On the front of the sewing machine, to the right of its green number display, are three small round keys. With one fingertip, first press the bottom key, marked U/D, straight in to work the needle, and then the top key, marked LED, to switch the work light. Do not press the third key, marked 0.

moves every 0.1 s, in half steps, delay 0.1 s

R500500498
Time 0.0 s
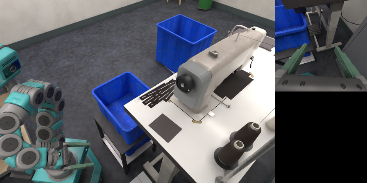C548 R445682327574559531532509406080e388624362

R500496498
R500482498e500482500
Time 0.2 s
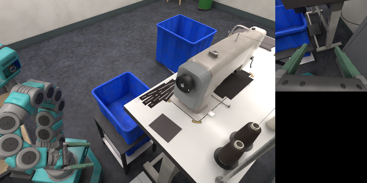C548 R445682327574559531532509406080e388624362

R500466498e500464500
R500454498e500456500
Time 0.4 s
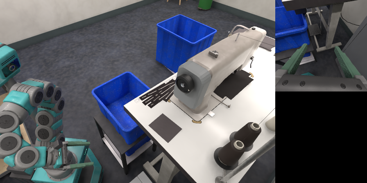C548 R445679327574559531532509406080e388623362

R500450500e500456502
R500450498e500456502
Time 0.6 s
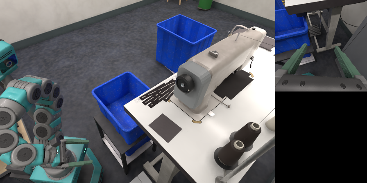C548 R445674327574559531532509406080e388618362

R500456498e500458500
R500462498e500460500
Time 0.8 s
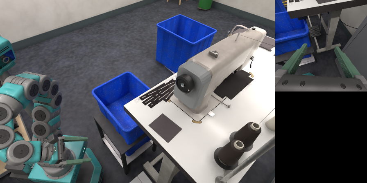C548 R445669327574559531532509406080e388613363

R500460498e500460500
R498464498e500460498
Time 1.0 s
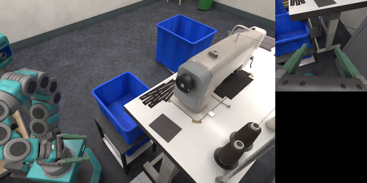C548 R445664327574559531532509406080e388609363

R500478498e500468498
hold
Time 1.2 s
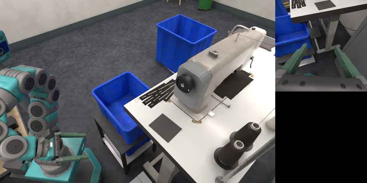C548 R445661327574559531532509406080e388604362

hold
hold
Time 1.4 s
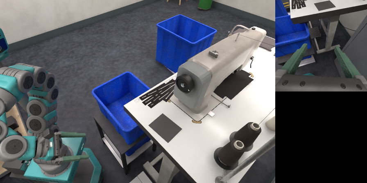C548 R445661327574559531532509406080e388602362

hold
hold
R513482498496500499460
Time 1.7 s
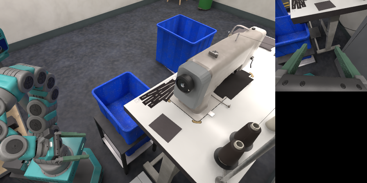C548 R445661327574559531532509406080e388602362

R529462500490500498460
R546442503484500497460e505496536
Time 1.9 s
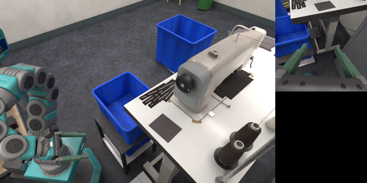C548 R446659327575560530532508406080e389602363

R558428506483500494500
R563420513481500492500
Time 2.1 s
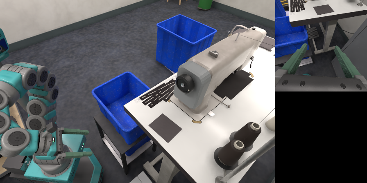C548 R451653327575561527532502405079e390602367

R566420518481502492460e541504547
R565424523481502494460e543506548
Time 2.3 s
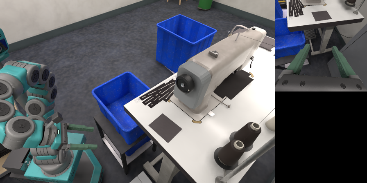C548 R458645329576561522532495406061e392601371

R566428528481500494460e546510546
R564428536481500492460e542512545
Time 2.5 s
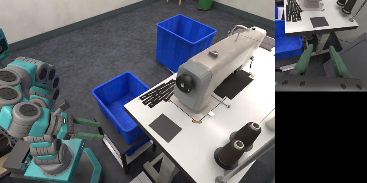C548 R465636332577562517532487406043e397602376

R565434540481500492466e535516546
R564438548481500492500e537518548
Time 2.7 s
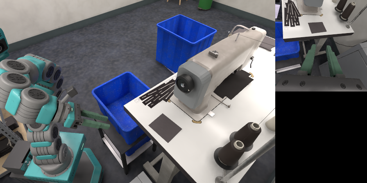C548 R472629336578561513531479407025e402603381

R562442554479500492500e533520550
R561448561479500492500e536526554
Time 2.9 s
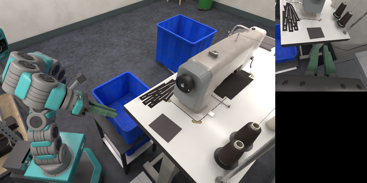C548 R479622341579561508531472409007e406604386

R558456567481500492500e534528554
R557462569479500492500e528528555
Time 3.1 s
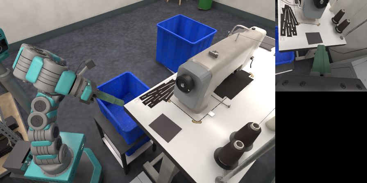C548 R486616348580560503530464412000e410607391

R557468573479500492500e522528553
R556474577481500492500e526534554
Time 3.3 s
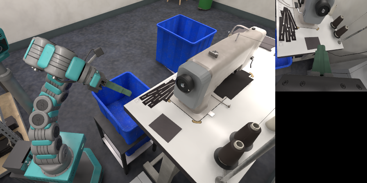C548 R492612356582558499529456415000e413610397

R555480581481498494500e532538554
R555486579481500494500e530536551
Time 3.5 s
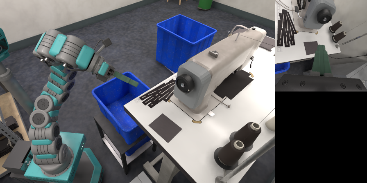C548 R498610365583556494528449419000e416613403

R556488577481500492500e525534548
R557492579481498492500e526534544
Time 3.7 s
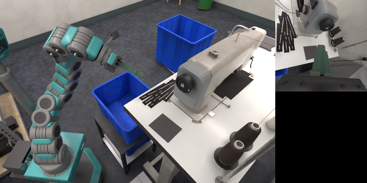C548 R505608374584554490528443423000e420616408

R558496577481500494500
R560498576481500494500
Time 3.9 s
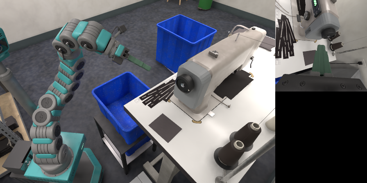C548 R511608383585551486526437427000e422620413

R560500574481498492500
R558502565483498494500
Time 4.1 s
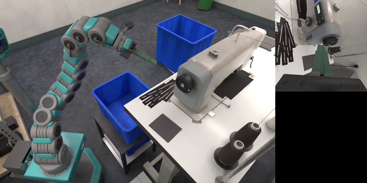C548 R518608392585549482525431432000e425622417

R553500552487500495500
R541500537491500496500
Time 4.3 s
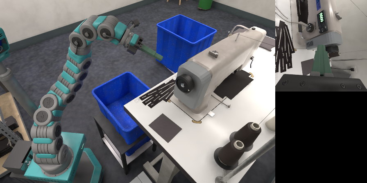C548 R524608400586546479524426437000e427623419

R529498526493498494500
R514494511
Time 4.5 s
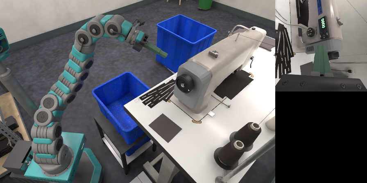C548 R529609405586545477523423440000e430624420

hold
hold
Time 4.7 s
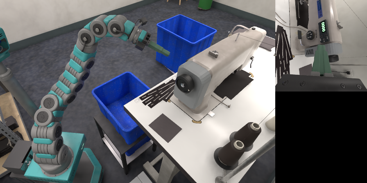C548 R531609406587543476522422442000e430624420

hold
hold
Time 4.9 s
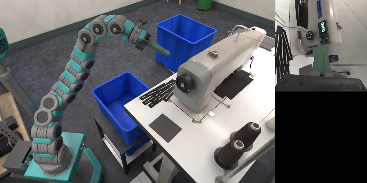C548 R531609406587542477522422442000e430624420

hold
R497498495
R497496495
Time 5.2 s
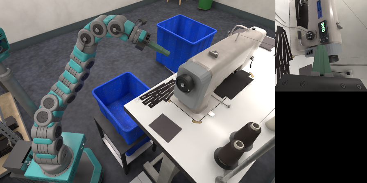C548 R531609406588542477522422442000e430624420

hold
hold
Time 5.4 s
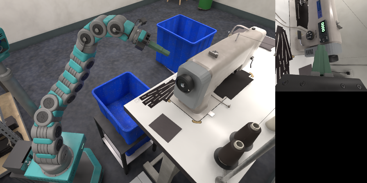C548 R531608406588542477522422442000e430624420

hold
R515510505
R534522511
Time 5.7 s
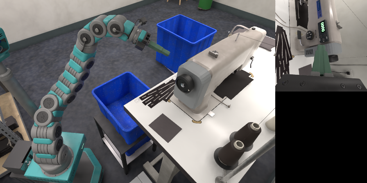C548 R531608406588542477522422442000e430624420

R550532514
R556534514
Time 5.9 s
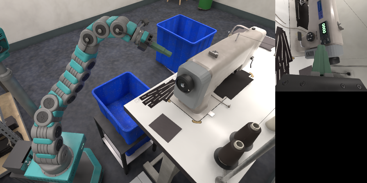C548 R535611407587543477522422442000e432625420

R558528504
R554524497
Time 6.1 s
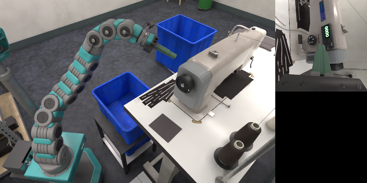C548 R541615409587543476522422442000e436626418

R539514488
R528506483
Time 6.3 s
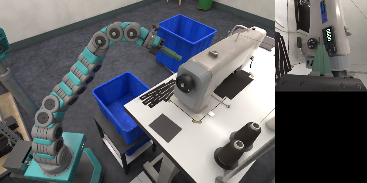C548 R548618409587543476522422442000e440626416

R518500481
R511496484
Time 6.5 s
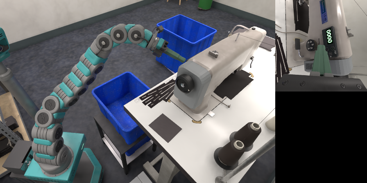C548 R551619407587543476522422442000e442626414

R507496487
R504496489
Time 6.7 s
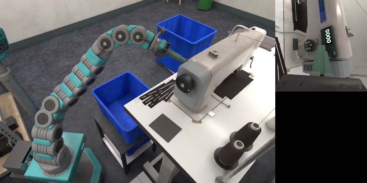C548 R553619406587543477522422442000e443625412

R504498489
R504498489
